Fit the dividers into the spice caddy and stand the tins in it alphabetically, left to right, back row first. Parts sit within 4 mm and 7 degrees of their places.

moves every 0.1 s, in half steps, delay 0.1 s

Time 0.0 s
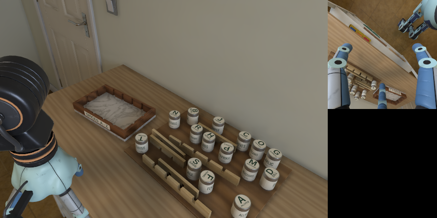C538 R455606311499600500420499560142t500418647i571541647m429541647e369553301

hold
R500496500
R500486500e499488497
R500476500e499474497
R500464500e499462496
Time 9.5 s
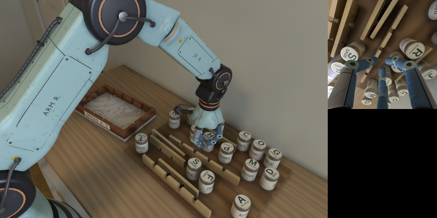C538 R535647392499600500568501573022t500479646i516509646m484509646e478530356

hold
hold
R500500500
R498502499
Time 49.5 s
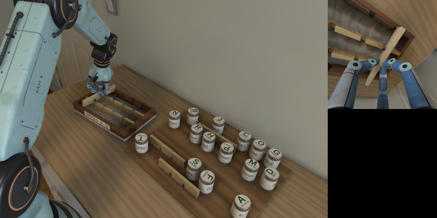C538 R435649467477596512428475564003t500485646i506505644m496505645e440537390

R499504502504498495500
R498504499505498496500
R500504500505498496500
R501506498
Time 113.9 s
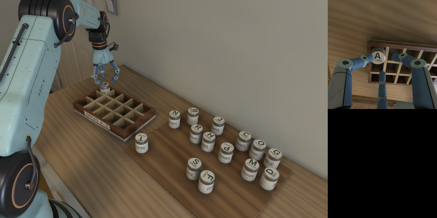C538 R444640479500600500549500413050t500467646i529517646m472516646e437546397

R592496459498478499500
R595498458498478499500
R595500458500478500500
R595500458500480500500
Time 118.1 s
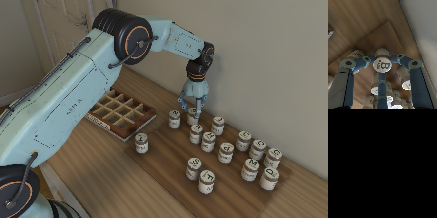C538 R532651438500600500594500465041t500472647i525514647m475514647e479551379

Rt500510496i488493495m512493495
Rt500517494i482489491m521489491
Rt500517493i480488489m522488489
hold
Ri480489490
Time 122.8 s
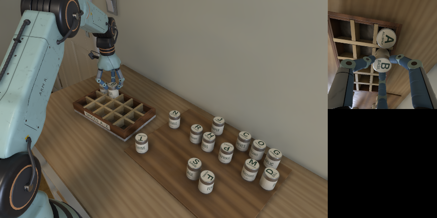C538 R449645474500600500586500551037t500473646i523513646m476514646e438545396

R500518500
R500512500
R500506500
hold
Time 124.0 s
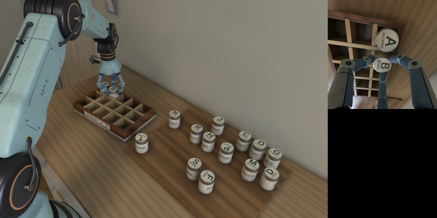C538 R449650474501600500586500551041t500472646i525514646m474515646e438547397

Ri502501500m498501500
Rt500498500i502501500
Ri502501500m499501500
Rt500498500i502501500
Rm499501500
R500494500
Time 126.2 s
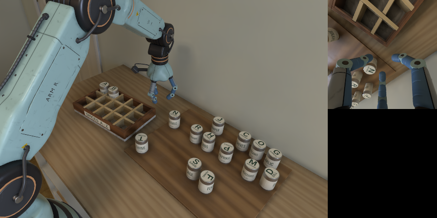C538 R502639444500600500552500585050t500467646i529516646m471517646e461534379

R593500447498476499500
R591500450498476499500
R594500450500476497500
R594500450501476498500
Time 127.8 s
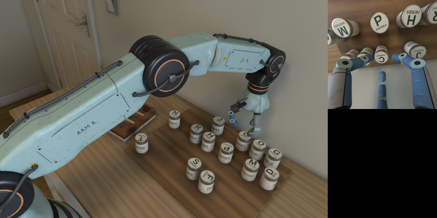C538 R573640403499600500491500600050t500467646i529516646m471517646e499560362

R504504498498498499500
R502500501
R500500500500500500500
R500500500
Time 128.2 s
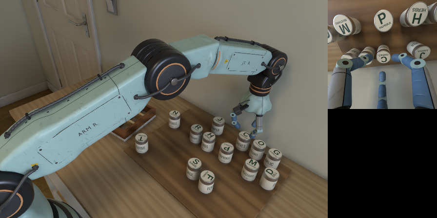C538 R574641403500600500490500599050t500467646i529516646m471517646e500561362

R500508503500498500500
R500522507500494500500
R500532507500494500500
R499534504
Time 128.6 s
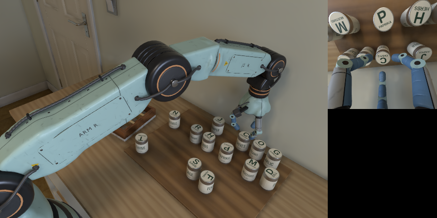C538 R574644404500600500487500599050t500467646i529516646m471517646e500563362

R499528502
R500522500
R500516500
R500512500
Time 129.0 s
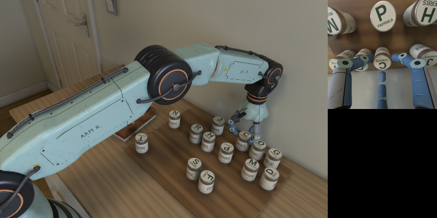C538 R574650404500600500487500599050t500467646i529516646m471517646e501565363

hold
R500502500
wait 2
Rt500504500i496498500m504498500
hold
Rm504498500
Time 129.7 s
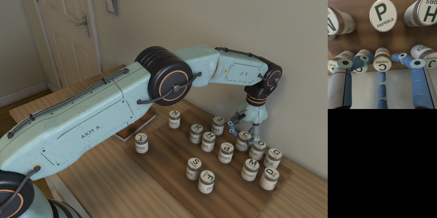C538 R574651404500600500487500599049t500467646i528516646m472517646e501566363

Rt500504500i497498500m504498500
Ri496498500m504498500
Rt500499500i501500500m504498500
Rt500502499i497498499m503498499
Rt500509497i488493495m511493495
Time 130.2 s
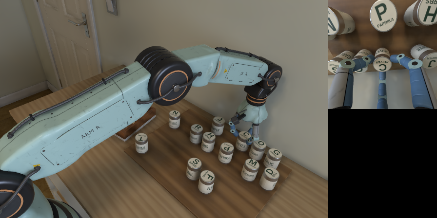C538 R574651404500600500487500599041t500471647i525515647m476514647e501566363

Rt500517494i480489491m518489491
Rt500518493i478488489m520488489
Ri479488490
hold
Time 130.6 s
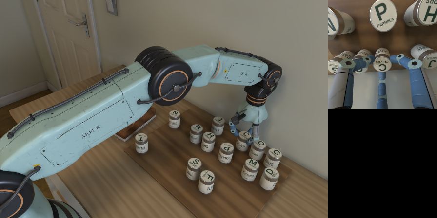C538 R574651404500600500487500599038t500473646i524514646m477513646e501566363

Ri480487490m520489490
hold
R500494500
R498484499
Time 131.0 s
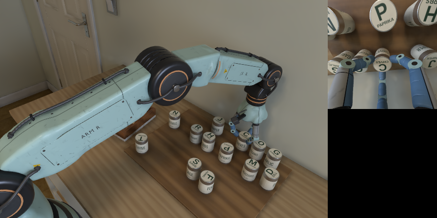C538 R574651404500600500487500599037t500473646i524514646m478513646e501566363

R498470499
R500456500
R496440502
R489422505
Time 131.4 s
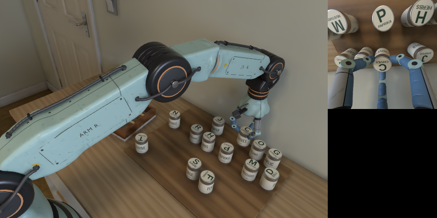C538 R574644404500600500487500599037t500473646i524514646m478513646e500563362

R468428516500498500500
R435446534500496500500
R411470547500494500500
R403486551500494500500
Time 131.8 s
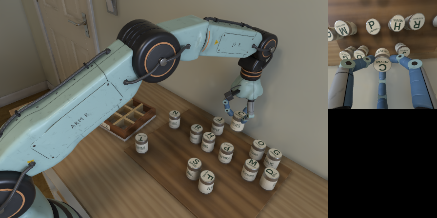C538 R564630409500600500485500599037t500473646i524514646m478513646e494552363

R402496552499494502500
R399500553500494503500
R399500553502494501500
R402500552500496500500
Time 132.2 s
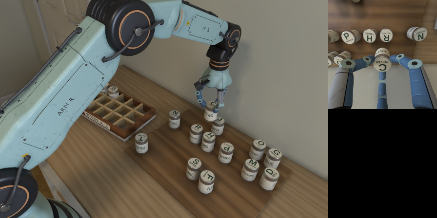C538 R543629421500600500480500598037t500473646i524514646m478513646e481539367

R399500553499496502500
R402500552500494503500
R402500552502494501500
R401498551500494500500
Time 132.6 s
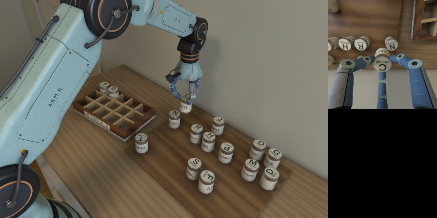C538 R518629434500600500476500597037t500473646i524514646m478513646e467532371

R401498551500494500500
R401498554502494501500
R399500553500494503500
R399500553
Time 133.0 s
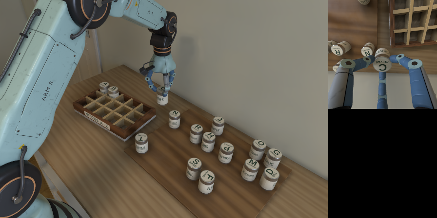C538 R499629444501600500472500596037t500473646i524514646m478513646e460530374

R402502552500496500500
R401502551502494501500
R405502549502494501500
R415502545500494500500
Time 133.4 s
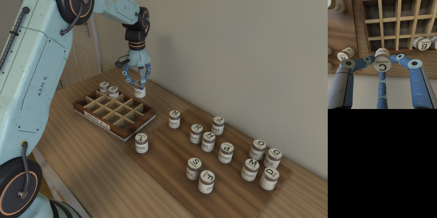C538 R477629455500600500469500595037t500473646i524514646m478513646e451531380

R427504538
R443508530500496503500
R460510520
R475512514
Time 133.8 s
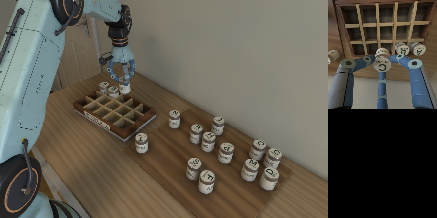C538 R462631464500600500465500594037t500473646i524514646m478513646e443534386

R487510508i480486490m520490491
hold
hold
hold
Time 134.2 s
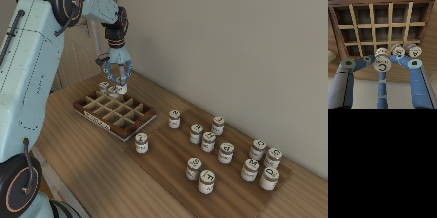C538 R460632465500600500466500594037t500473646i524513646m478513646e443535387

R502510501
R502522504
R502528504
R502530501
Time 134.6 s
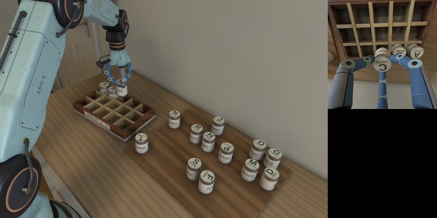C538 R460636465500600500465500594037t500473646i524513646m478513646e443536388

R501528498
R500522500
R500516500
R500516500
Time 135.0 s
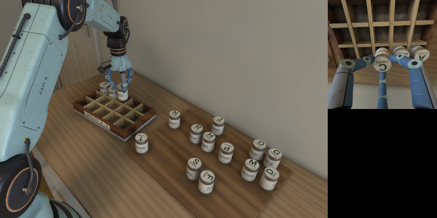C538 R460641465500600500465500594037t500473646i524513646m478513646e444538389

R500520500m518489491
R498526499
R500526500
R500522500
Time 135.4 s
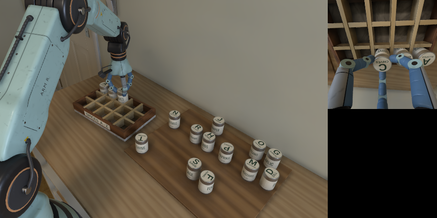C538 R460646465500600500466500594037t500473646i524513646m478513646e444540391

R500518500
R500512500
R500506500
R500504500
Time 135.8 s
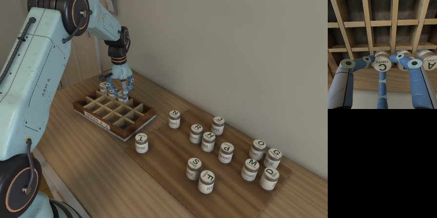C538 R460649465500600500465500594037t500473646i524513646m478513646e444542392

hold
hold
Rt500508497i489493496m510494496
Rt500500501i499500500m501500500
Rt500498500i502501500m498501500
Rt500498500
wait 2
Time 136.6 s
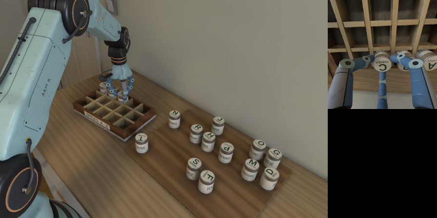C538 R460650465500600500465500594042t500470646i526514646m476514646e444542392

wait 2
R500494500
R500484500
R503472500
R506460495t500501500
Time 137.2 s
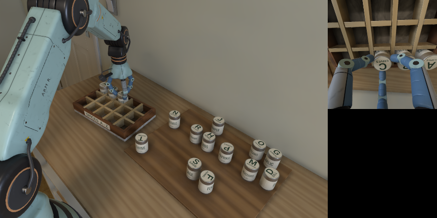C538 R460648465500600500466500594043t500470646i526514646m476514646e444541392

R521458481500498500500t500499500i500501500m498501500
R546466462i501501500
R566478447500498500500m497501500
R578488438500496500500m498501501
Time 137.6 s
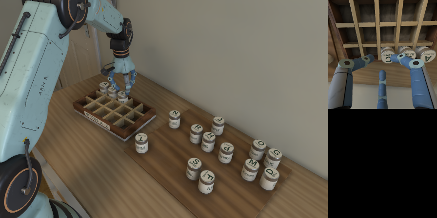C538 R465640461500600500465499594044t500469646i526515646m475515646e446535387

R584496433498496499500
R585500431498496499500
R584500433498496499500
R584500433498496499500
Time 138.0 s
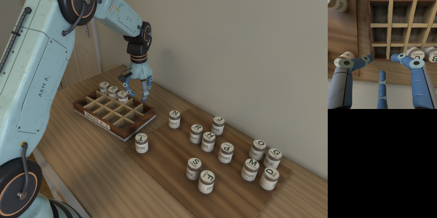C538 R483639446500600501462499592046t500469646i527515646m473516647e453530378

R585500431500496500500
R585500431500496500500
R585500431498496499500
R584500433498496499500
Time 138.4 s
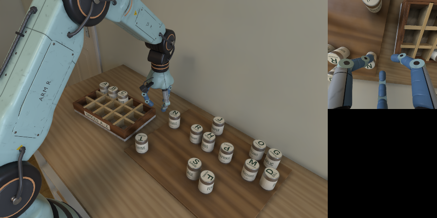C538 R502639431499600501459499591046t500469646i527515646m473516647e461528370

R584500433
R585500431498496499500
R582500432498496499500
R584500433498496499500
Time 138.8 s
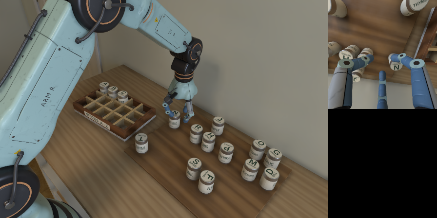C538 R520639416499600500456499590046t500469646i527515646m473516647e469528364

R584500433
R582502432498496499500
R584500433500496497500
R585500431500496497500
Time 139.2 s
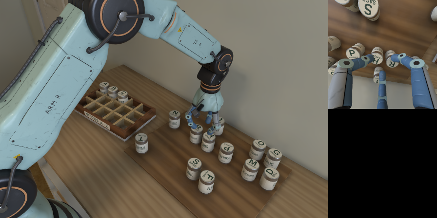C538 R539639401499600500454500589046t500469646i527515646m473516647e478531358

R585500431500496500500
R585500431500496500500
R585500431
R584500433498496499500
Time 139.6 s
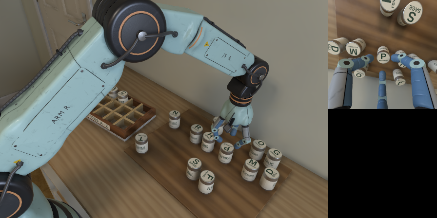C538 R557639385499600501451499587046t500469646i527515646m473516647e488536352

R579502436
R573504442500498497500
R561504451500498497500
R550506459
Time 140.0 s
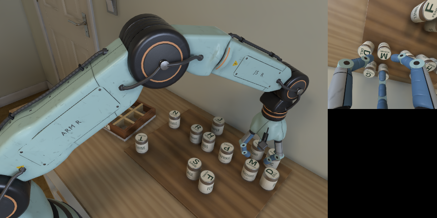C538 R575639371500600500449499586046t500469646i527515646m473516647e498545346

R535508469500498500500
R523510482
R513508489
hold
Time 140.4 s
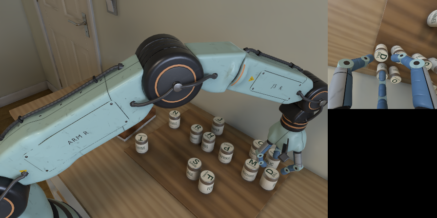C538 R583641364499600501448499585046t500469646i527515646m473516647e503553342

hold
hold
hold
R499514502t500498501i502501501m498501500
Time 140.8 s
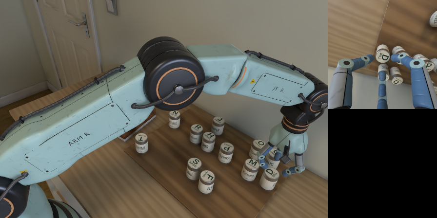C538 R584641364500600500448500585046t500469646i527515646m473516647e503553342

R497530500
R497534500t500498500
R497532500i501501500
R500528500
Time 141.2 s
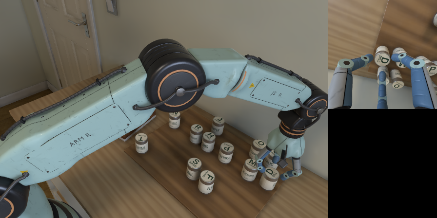C538 R583646364500600500448500585050t500467647i529516647m471517647e504554343

R500520500
R500512500
R500506500
R500504500
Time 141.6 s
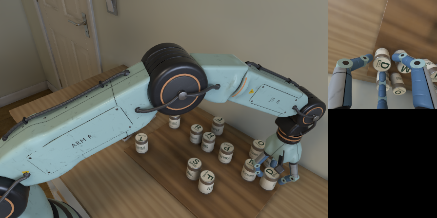C538 R583651364500600500448500585051t500467646i529517647m471517647e505556343

hold
hold
hold
Rt500504500i495497500m505497500
hold
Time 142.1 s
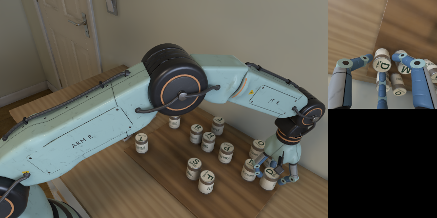C538 R583651364500600500448500585051t500467646i529517647m471517647e505556343

Rt500504500
Rt500504500i495497500m505497500
Rt500504500i495497500m502499500
Rt500501500i498499499m502499499
Rt500506498i491495496m510494496
